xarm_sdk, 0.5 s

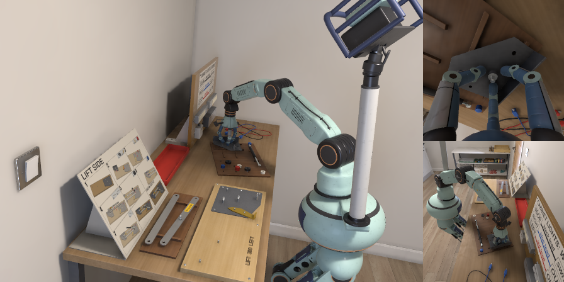R 461 -457 34, -1 0 -100, 29 -96 0, 32, tips 0 -24 147, 20 12 146, -21 12 147. Base. Camera 247 1396 784, 15 -91 -38, -98 -20 9
arm.set_servo_cartesian([460.5, -456.7, 33.7, -179.9, 0.4, 17.0])
arm.set_gripper_position(191)
arm.move_thumb(0.0, -24.3, 146.5)
arm.move_index(20.3, 11.8, 146.5)
arm.move_middle(-21.1, 11.7, 146.7)
base.move(0.0, 0.0, 0.0)

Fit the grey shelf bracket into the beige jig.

arm.set_servo_cartesian([460.4, -456.6, 34.0, -179.8, 0.5, 17.0])
arm.set_gripper_position(108)
arm.move_thumb(0.0, -15.5, 146.6)
arm.move_index(15.4, 8.6, 146.7)
arm.move_middle(-16.1, 9.3, 146.8)
base.move(-0.1, 0.0, 0.0)
